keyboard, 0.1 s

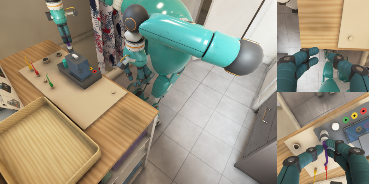R -333 434 701, 0 100 1, 46 0 -89, 3, tips 0 -8 144, 12 14 147, -12 12 147. L 0 435 436, 0 100 1, -78 0 63, 17, tips 0 18 146, 12 -16 147, -12 -16 146. Base. Camera 1451, 3 76 65, 100 -4 0

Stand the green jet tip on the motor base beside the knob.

R> z15 index 0 -1 0 middle 0 0 -1
